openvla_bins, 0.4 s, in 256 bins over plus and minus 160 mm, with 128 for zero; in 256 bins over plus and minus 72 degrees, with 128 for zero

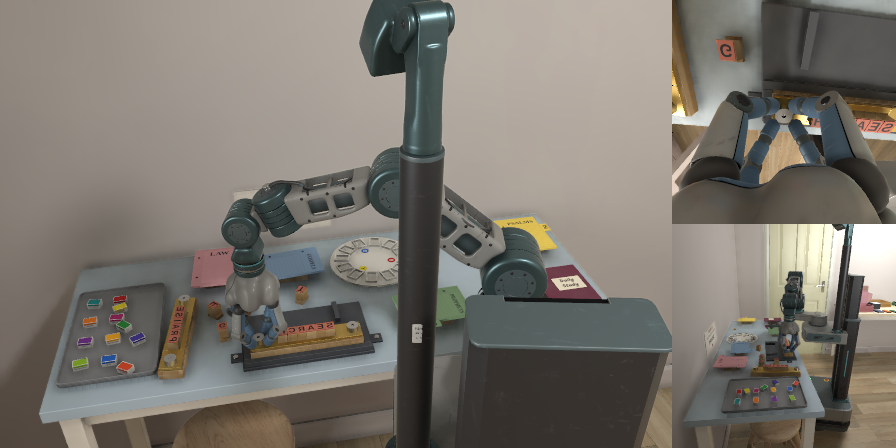R -157 222 1317, 4 86 52, 87 23 -44, 25, tips 0 -21 158, 22 0 157, 0 23 157, -22 0 157. Base. Camera 920, -4 -86 -52

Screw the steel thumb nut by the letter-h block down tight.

128 128 128 131 192 166 9 128 132 126 122 128 124 128 122 125 134 128 125 128 128 128
